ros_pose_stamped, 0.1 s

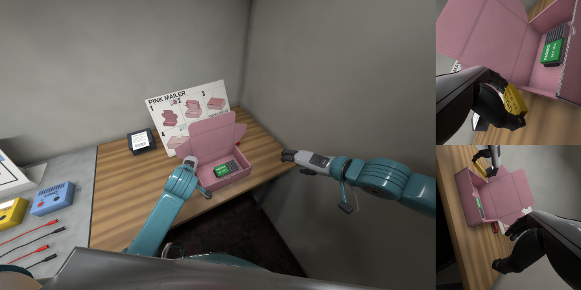R 429 -229 1066, 47 1 -88, 46 85 25, 56, tips 15 11 124, 21 82 125, 4 82 125. L 406 160 979, 14 29 -95, -99 3 -14, 64, tips 15 -8 125, 21 -87 125, 4 -87 125. Base. Head 6 48. Camera 108 8 1499, 66 7 -74, 11 -99 0
right_pose: {position: {x: 0.4287, y: -0.2287, z: 1.0659}, orientation: {x: 0.261, y: 0.934, z: 0.068, w: 0.234}}
right_gripper: {position: 0.0558}
right_thumb: {thumb_x: 0.0150, thumb_y: 0.0113, thumb_z: 0.1245}
right_index: {index_x: 0.0209, index_y: 0.0822, index_z: 0.1254}
right_middle: {middle_x: 0.0040, middle_y: 0.0821, middle_z: 0.1253}
left_pose: {position: {x: 0.4057, y: 0.1597, z: 0.9790}, orientation: {x: -0.695, y: 0.700, z: 0.053, w: 0.154}}
left_gripper: {position: 0.0643}
left_thumb: {thumb_x: 0.0145, thumb_y: -0.0078, thumb_z: 0.1247}
left_index: {index_x: 0.0209, index_y: -0.0868, index_z: 0.1255}
left_middle: {middle_x: 0.0043, middle_y: -0.0875, middle_z: 0.1251}
base: {forward: 0.0000, left: 0.0000, turn_left: 0.000}
head: {pan: 0.106, tilt: 0.839}

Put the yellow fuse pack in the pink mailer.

right_pose: {position: {x: 0.4289, y: -0.2287, z: 1.0661}, orientation: {x: 0.261, y: 0.934, z: 0.068, w: 0.234}}
right_gripper: {position: 0.0562}
right_thumb: {thumb_x: 0.0151, thumb_y: 0.0110, thumb_z: 0.1245}
right_index: {index_x: 0.0209, index_y: 0.0821, index_z: 0.1254}
right_middle: {middle_x: 0.0040, middle_y: 0.0812, middle_z: 0.1252}
left_pose: {position: {x: 0.4186, y: 0.1388, z: 0.9821}, orientation: {x: -0.744, y: 0.645, z: 0.089, w: 0.147}}
left_gripper: {position: 0.0494}
left_thumb: {thumb_x: 0.0158, thumb_y: -0.0227, thumb_z: 0.1239}
left_index: {index_x: 0.0208, index_y: -0.0775, index_z: 0.1254}
left_middle: {middle_x: 0.0042, middle_y: -0.0817, middle_z: 0.1251}
head: {pan: 0.104, tilt: 0.840}
